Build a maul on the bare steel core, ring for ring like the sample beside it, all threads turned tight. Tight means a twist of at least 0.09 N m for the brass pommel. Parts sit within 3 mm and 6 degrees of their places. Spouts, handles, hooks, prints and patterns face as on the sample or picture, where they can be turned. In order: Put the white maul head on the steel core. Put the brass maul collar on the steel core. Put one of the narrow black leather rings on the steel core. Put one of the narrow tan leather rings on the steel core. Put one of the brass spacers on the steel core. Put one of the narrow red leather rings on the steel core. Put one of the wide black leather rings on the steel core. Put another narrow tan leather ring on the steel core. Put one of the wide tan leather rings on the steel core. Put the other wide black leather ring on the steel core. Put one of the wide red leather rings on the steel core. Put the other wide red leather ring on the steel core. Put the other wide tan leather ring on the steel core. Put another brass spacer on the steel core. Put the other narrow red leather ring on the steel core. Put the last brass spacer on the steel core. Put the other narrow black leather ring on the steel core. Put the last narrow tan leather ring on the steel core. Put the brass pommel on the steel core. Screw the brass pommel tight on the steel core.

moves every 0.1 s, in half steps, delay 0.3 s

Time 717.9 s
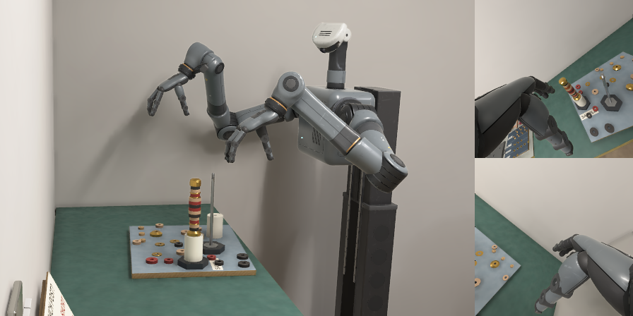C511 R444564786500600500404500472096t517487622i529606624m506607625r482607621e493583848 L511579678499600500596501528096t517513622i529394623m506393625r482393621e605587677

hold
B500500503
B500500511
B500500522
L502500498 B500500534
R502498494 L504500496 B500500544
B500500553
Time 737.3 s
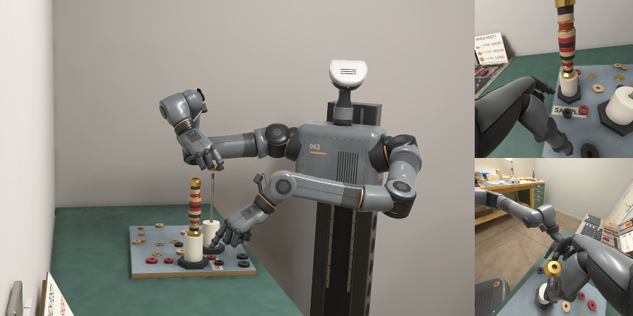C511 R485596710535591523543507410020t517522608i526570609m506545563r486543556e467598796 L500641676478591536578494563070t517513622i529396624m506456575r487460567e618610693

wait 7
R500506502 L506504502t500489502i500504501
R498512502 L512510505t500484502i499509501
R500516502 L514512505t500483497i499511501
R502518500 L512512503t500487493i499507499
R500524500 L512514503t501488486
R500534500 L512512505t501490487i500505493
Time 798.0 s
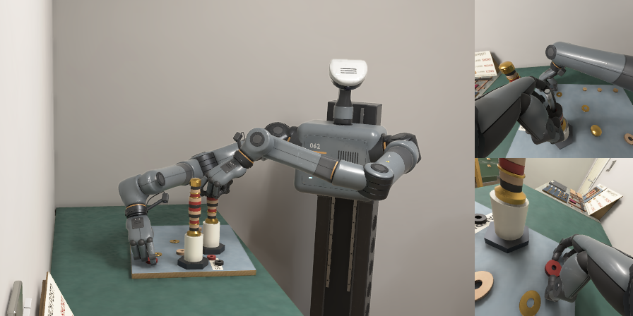C511 R443658680519598504511502401016t516524608i526568609m506544566r487541558e475609778 L485617710478590536578494563017t517477608i526432609m506455565r487458558e602598697

R530416532502492498500m500501499r500501499 L509486487500498500500t500503500i500498500
R533414537500490496500 L518478471t500503500i500497500
R535412539500490496500 L532476454500496500500t500502500i500497500m500501503r500501503e527484482
R537414541500492498500 L543482437500492500500t500500499m500500505r500501505
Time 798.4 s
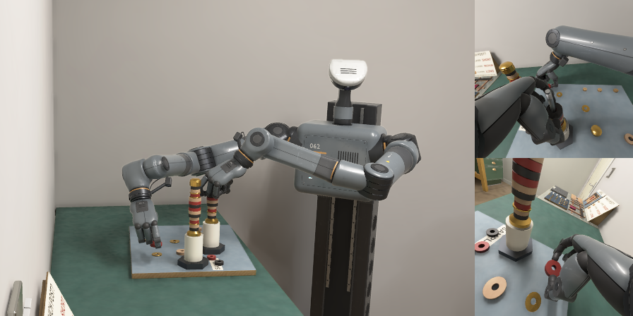C511 R447643685519598506515503401016t517524608i526568609m506544564r487542557e470604785 L486615709477590536577494563021t517480609i526430609m506455565r487458558e603598697

R539416541500494498500 L550506430500488500500m500501507r500501505
R539416543500494498500e489466541 L555532430500486498500m500500506r500501505
R539416543500492500500e491460539 L558544426500484498500r500501504
R543418541500492500500 L556546424500482500500m500500502
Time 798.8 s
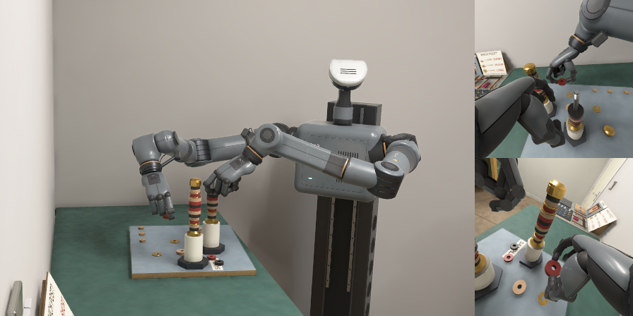C511 R456624693520598507521502402016t517524608i526568609m506545564r486542557e467598795 L494613696475590535574494567023t517481608i526427609m506456570r487459562e611597693

R551420536500494500500 L558546424500482500500
R558424532500494500500 L558544424500482500500m500500501
R562434527500492500500 L558544424500482500500
R561448521500492500500 L558546424500482500500
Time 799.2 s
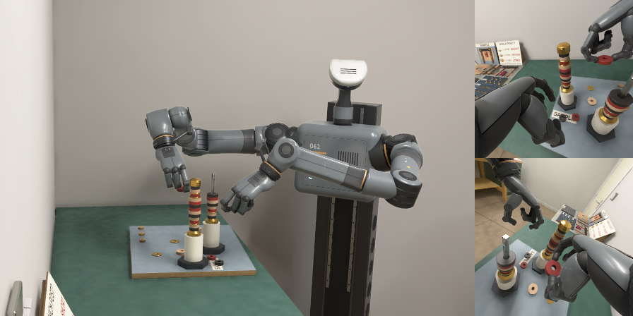C511 R467605703519598507526502403016t517524608i526568609m506545564r486542557e466590803 L508624677471591531563494577023t517481608i526427609m506456574r487460566e624603690

R545476515 L558548424500482500500e550516502
R527500508500496500500 L558546424500482500500e544512501
R514508503 L554544428500484500500e538510503
L547538435498488500500e530510504
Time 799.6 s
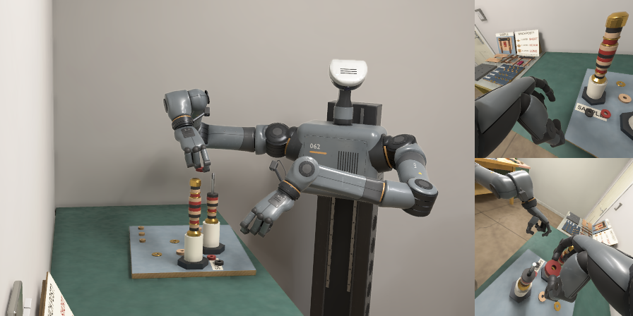C511 R478596707517598508530502405016t517524608i526568609m506545564r486542557e466586807 L519633662467590527553494584023t517481608i526427609m506456575r487460566e635608690

L529524462
L511508487500498500500
hold
L498498502
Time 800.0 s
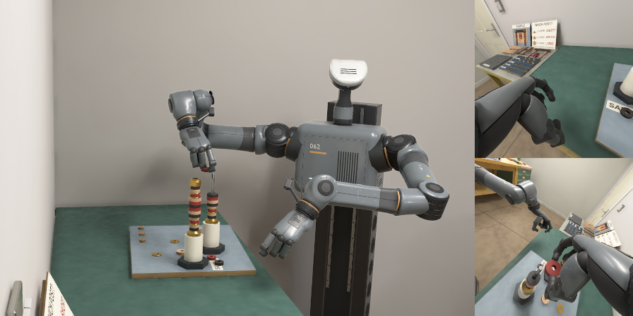C511 R479597707517598508531502405016t517524608i526568609m506545564r486542557e466586807 L528641649465590524546494589023t517481608i526427609m506456575r487460566e642610691

hold
R500500500
R510500505
R523502514
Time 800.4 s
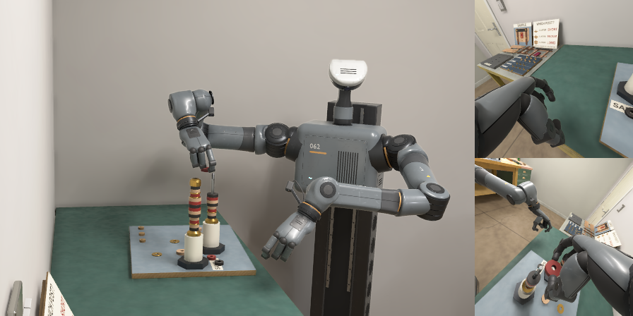C511 R479597708518598508531502405016t517524608i526568609m506545564r486542557e466586807 L528641649465590524545494589023t517481608i526427609m506456575r487460566e642610691

R527502518
R519502513
R510502505
R502504500
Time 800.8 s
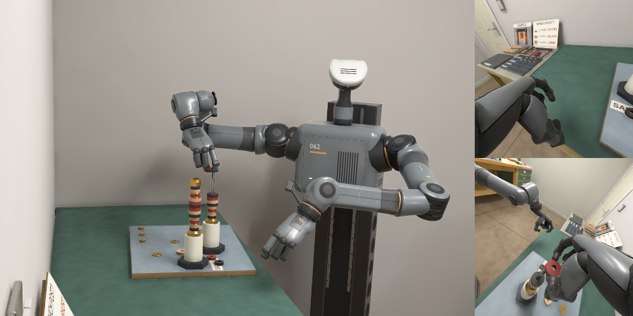C511 R484598710517598508531502405016t517524608i526568609m506545564r486542557e466586810 L528641649465590524545494589023t517481608i526427609m506456575r487460566e641610691

R500508500
R500512500i499491496r500501500
R500518500
R500526500
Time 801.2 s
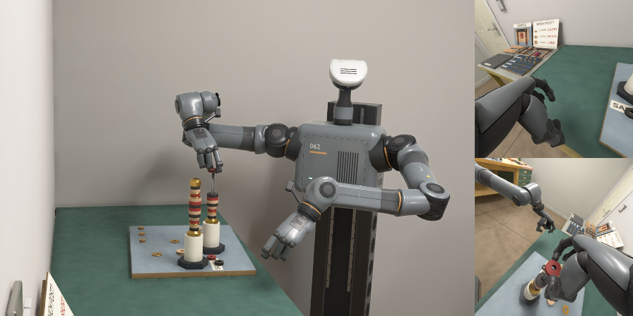C511 R484599710517598508531502405016t517524608i526568609m506545564r486542557e466586811 L528641649465590524545494589023t517481608i526427609m506456575r487460566e641610691

R500540500
R500558500
R500558500e501506516
R500540502e499502514
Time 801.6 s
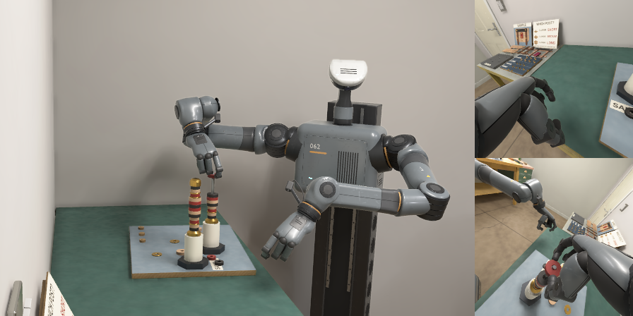C511 R484606710517598508531502405016t517524608i526567609m506545564r486543557e466587813 L528641649465590524545494589023t517481608i526427609m506456575r487460566e641610691

R500520502
R502508500
hold
R500500500
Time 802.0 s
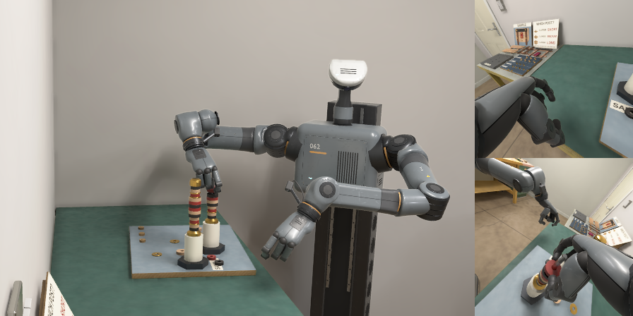C511 R484614710517598508531502405016t517524608i526567609m506545564r486543557e466589815 L528641649465590524545494589023t517481608i526427609m506456575r487460566e641610691

hold
Rt501503499i500495498
R500500500t501500500i500499500
Rt500499500i500501500
Rt500498500i500501500
R494494498t500497500i500502500
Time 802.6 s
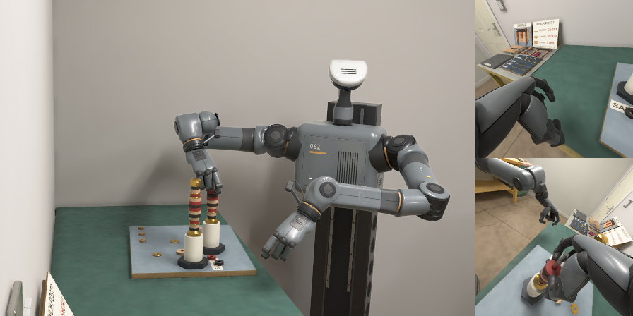C511 R484614710517598508531502405017t517523608i526568609m506545564r486543557e466589815 L528641649465590524545494589023t517481608i526427609m506456575r487460566e641610691

R485486491500502498500t500497500i500502500
R471484486500504498500t500493500i501508499m500499504r500498504
R459492483500508496500t500495500m500500506r500497506
R455514485502512494500i500505500m500500506r500498507
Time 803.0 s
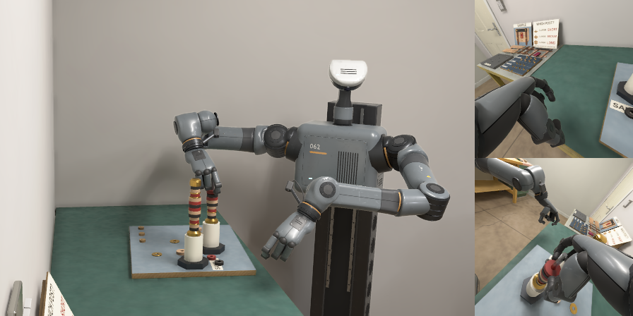C511 R482612709518598508530502405022t517520608i526571610m506545564r486543557e466589814 L528640649465590524545494589023t517481608i526427609m506456575r487460566e641610691

R459544487503516492500i500501500m500500506r500499506
R463568489503520490500m500500505r500500504
R469584490503522488500m500499504
R471592488503522488500r500500501
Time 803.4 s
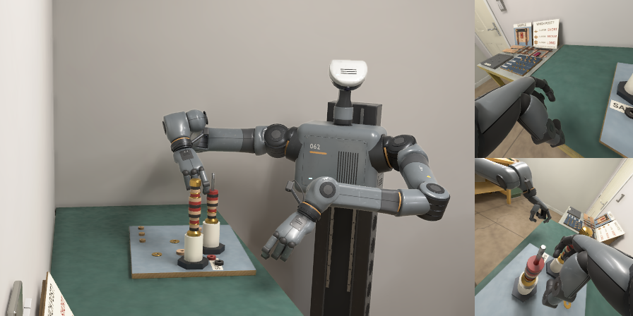C511 R474616706523597508523502403029t517515608i527577609m506544570r487540564e466592811 L528641649465590524545494589023t517481608i526427609m506456575r487460566e641610691

R471592488505524488500r500500501
R475592488505524488500m500500501
R479592486503522488500e506534496
R485584489503518490500e506530494
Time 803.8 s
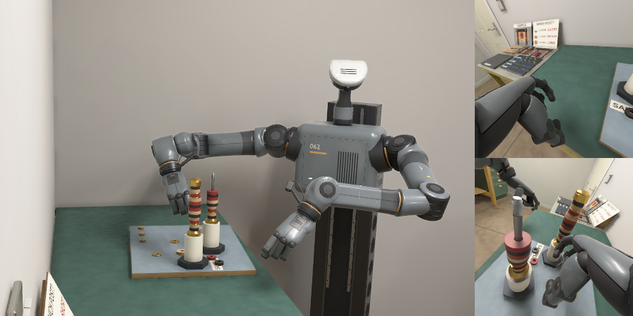C511 R467635703533594506506504400028t517515608i527577609m506544574r487540566e467599812 L528641649465590524545494589023t517481608i526427609m506456575r487460566e641610691

R491568491503514492500e506526494
R496544496500508496500
R500518498
hold
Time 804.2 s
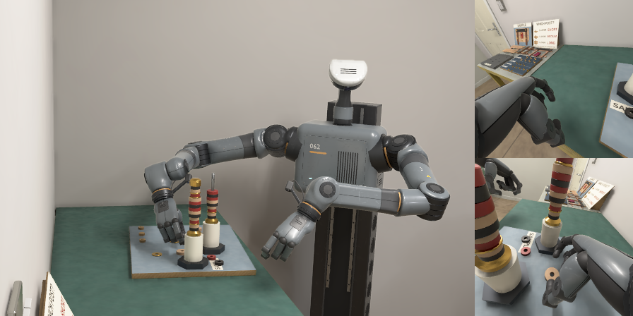C511 R463653701542591503493507401028t517515608i527577609m506544575r487540567e468606810 L528641649465590524545494589023t517481608i526427609m506456575r487460566e641610691

hold
hold
hold
R500512502t501505500i500495500
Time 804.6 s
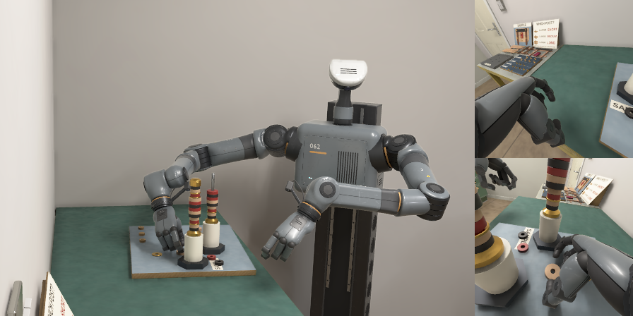C511 R463656700542591502491506401028t517515608i527577609m506544575r487540567e468607810 L528641649465590524545494589023t517481608i526427609m506456575r487460566e641610691

R500522502
R500520500i499495500
Rt500503500i500495500
R502502500i500495500
Rt500502500i500495500
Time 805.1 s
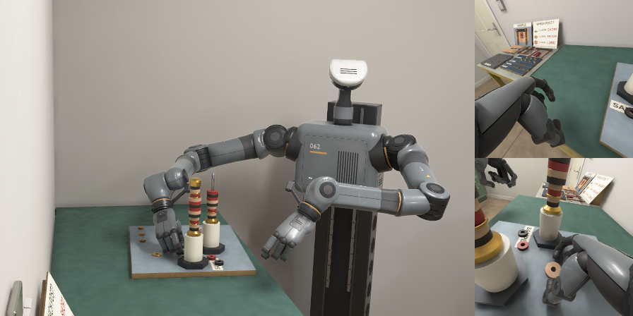C511 R463659701542591502492506401022t517519608i526573609m506544575r487540567e469609810 L528641649465590524545494589023t517481608i526427609m506456575r487460566e641610691

Rt500500499i500499500
Rt500501500i500498499m500500499r500500499
Rt501504499i500495498m500500497r500500497
R500498500i500496498
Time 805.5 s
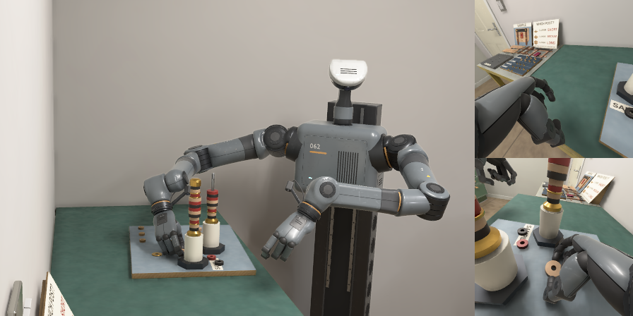C511 R463659701542591502491506401019t517521607i526568609m506544575r487540567e469609810 L528641649465590524545494589023t517481608i526427609m506456575r487460566e641610691

R500480500i500495498m500500497r500500497
R502456500500498500500t500501499i500498499m500500497r500500497
R508428505500494500500m500500497r500500497
R513408509500490500500m500500497r500500497
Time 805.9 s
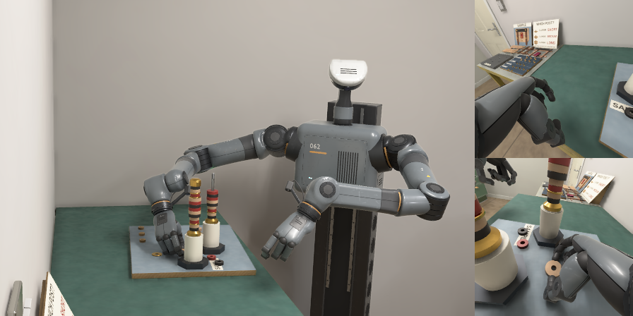C511 R463658701542591502491506401017t518522608i526568609m506544572r487540564e469608810 L528641649465590524545494589023t517481608i526427609m506456575r487460566e641610691

R519396511502488500500m500500497
R523392514502486500500i500497499m500500497r500501498
R523390514500486498500t500502500i500496499m500500497r500501498e494456502
R523392514500486498500t500503499i499495498m500500497r500501498
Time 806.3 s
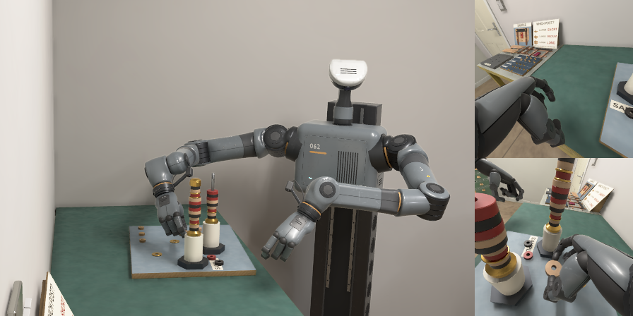C511 R467636703541591506499507400017t517522607i526568609m506544568r487541560e467601811 L528641649465590524545494589023t517481608i526427609m506456575r487460566e641610691

R521390512500486500500t500504499m500501498r500501498
R519390511498486500500i500494498m500501498
R525396512500486498500t501503499r500501499
R535406515500486498500t501504499
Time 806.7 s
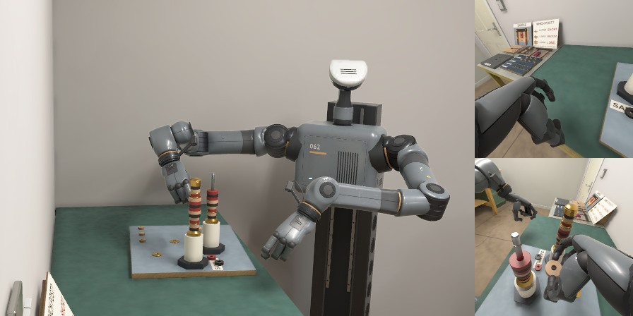C511 R471615705541591509508507401017t517523607i526568609m506544565r487542558e466593810 L528641649465590524545494589023t517481608i526427609m506456575r487460566e641610691

R547432518500488500500t501503499
R553464518502490500500t501500499i500497499
R539498513502492500500t501501499i500496499
R522520506500494500500t501502499i500495498
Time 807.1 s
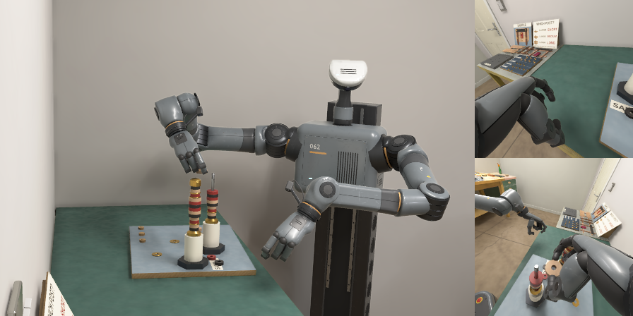C511 R479596709540591513518506402017t517523608i526568609m506545563r486543557e466587807 L528641649465590524545494589023t517481608i526427609m506456575r487460566e641610691

R508520503t500500499i500497499
Rm500500501
Rr500500501
Rt500501500m500500502
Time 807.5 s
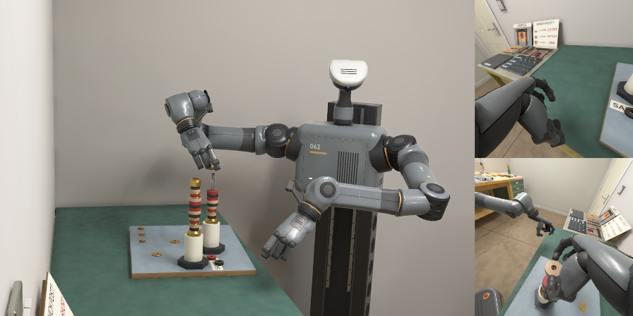C511 R485597711539591515522507403017t518523607i526568609m506545563r486543557e466588809 L528641649465590524545494589023t517481608i526427609m506456575r487460566e641610691

hold
R498504498t500502500i500496499r500499501
R498510500
R500514500
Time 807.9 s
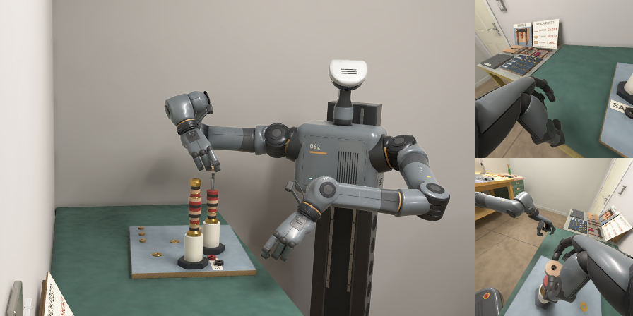C511 R485597711539591515522507403018t517522608i526568609m506545565r486543558e466588809 L528641649465590524545494589023t517481608i526427609m506456575r487460566e641610691

R502516500
R502520500e499498510
R500526500
R500540502
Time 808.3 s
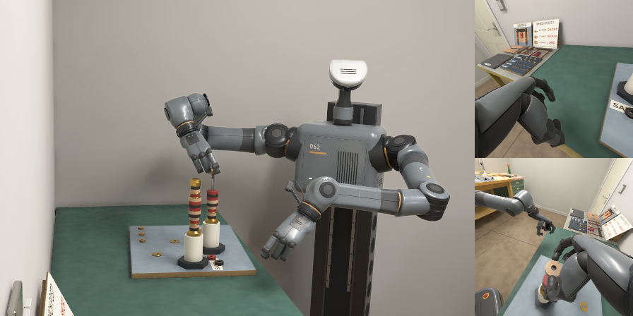C511 R485600711539591515522507403018t517522608i526568609m506545565r487542558e466589809 L528641649465590524545494589023t517481608i526427609m506456575r487460566e641610691

R500552502
R500542500
R500526500
hold
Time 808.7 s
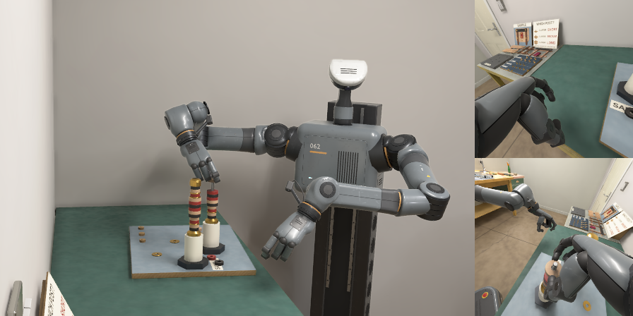C511 R485608711539591515522507403018t517522608i526568609m506545565r487542558e466590812 L528641649465590524545494589023t517481608i526427609m506456575r487460566e641610691

R502502500
hold
R500500500
Ri500497499
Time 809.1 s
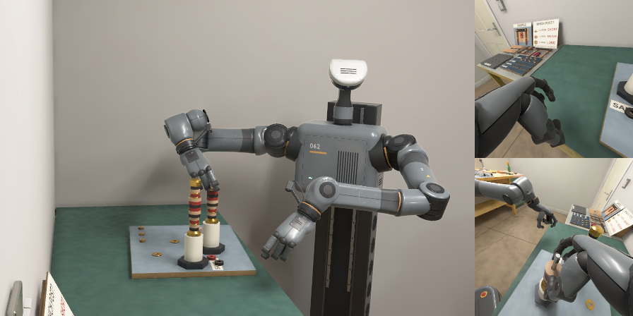C511 R485612711539591515522507403018t517522608i526568609m506545565r487542558e466591812 L528641649465590524545494589023t517481608i526427609m506456575r487460566e641610691

R500500500t500501500i500499500
Rt500499500i500501500
Rt500498500i500501500
R498496500t500497500i500502500
R485488493t500497500i500502500
R469480486i500503500
R455486481500502500500i500503500m500499504r500499503
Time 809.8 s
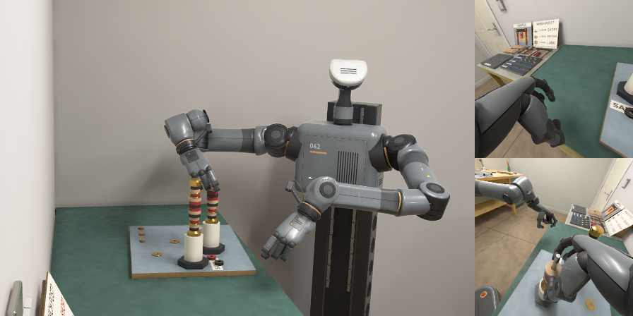C511 R484611710539591515522507403021t517520608i526570609m506545565r487542558e466591812 L528641649465590524545494589023t517481608i526427609m506456575r487460566e641610691

R446502478m500500506r500499505
R442536477500504500500t500501500m500500506r500499506
R441570479m500500505r500499505
R440586477500504498500m500499504
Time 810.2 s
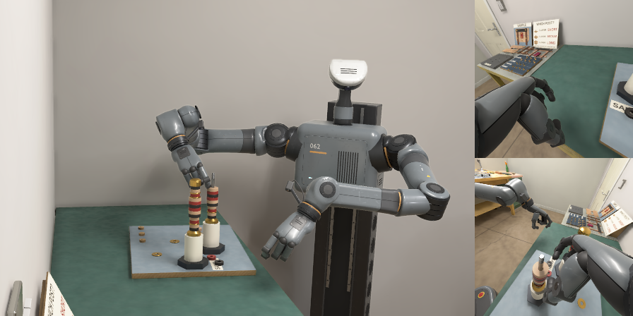C511 R474610706540591515521506402024t517518608i526573609m506544570r487541562e466592806 L528641649465590524545494589023t517481608i526427609m506456575r487460566e641610691

R440588473500504498500r500500502
R442590475500506500500
R444590478500506502500
R441592481500506504500
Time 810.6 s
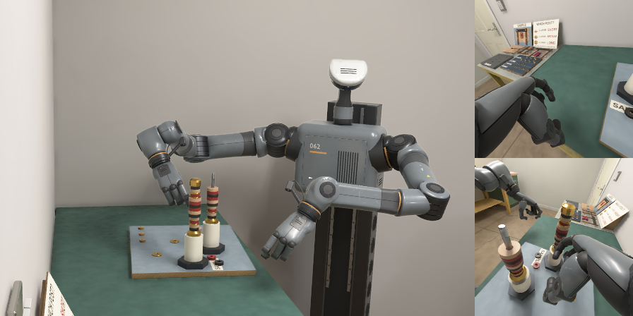C511 R460629701542590514518507402023t517519608i526574609m506543575r487540566e467600800 L528641649465590524545494589023t517481608i526427609m506456575r487460566e641610691

R443590482500508504500
R457580485e513516465
R473564492500504502500
R486534497
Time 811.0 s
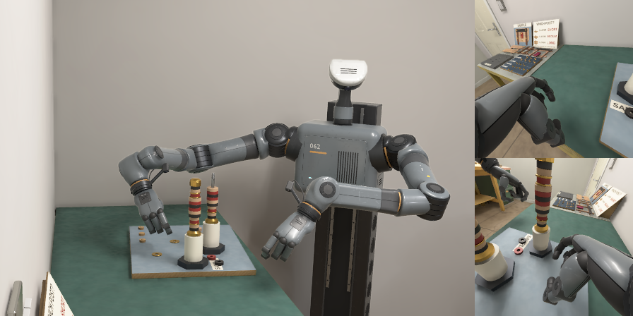C511 R448649697542590512513507401023t517519608i526574609m506543575r487540566e470606791 L528641649465590524545494589023t517481608i526427609m506456575r487460566e641610691

R498512500
hold
hold
hold
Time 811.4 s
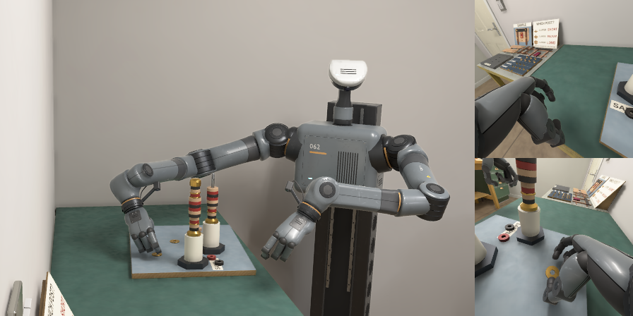C511 R446656696541590511512507401023t517519608i526574609m506543575r487540566e471608787 L528641649465590524545494589023t517481608i526427609m506456575r487460566e641610691

hold
R500510500t500505500i499495500
R500520500
R500520500i499495500
Ri499495500
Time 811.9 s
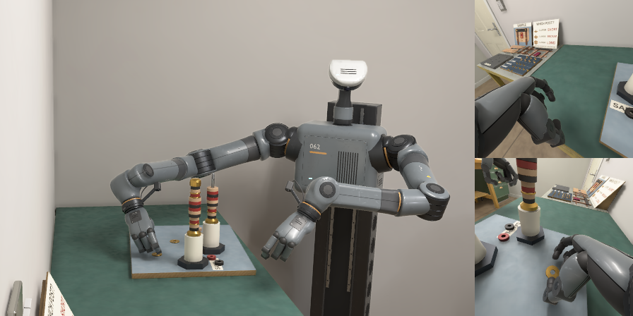C511 R446656696541591511512507401023t517519608i526573609m506543575r487540566e471609787 L528641649465590524545494589023t517481608i526427609m506456575r487460566e641610691

Ri499495500
Rt500502500i499495500
Rt500503500i499495500
Rt500500499i500498499
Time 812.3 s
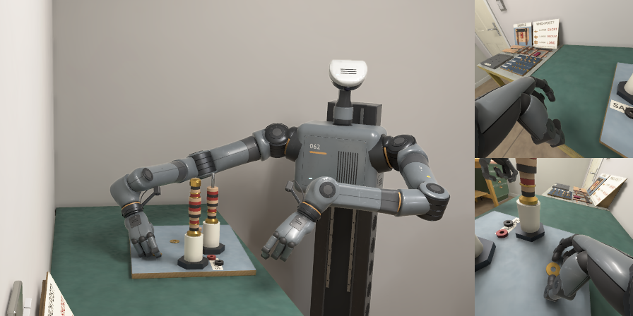C511 R445659696541590511512507401015t517524608i526567609m506543575r487540566e472609786 L528641649465590524545494589023t517481608i526427609m506456575r487460566e641610691

R500502500t501503498i500496497m500500498r500500499
R500500500t501507497i500493496m500500497r500500497
R502484500
R506462502t500508497i499491496m500500497r500500497
R516436505500498500500m500500497r500500497
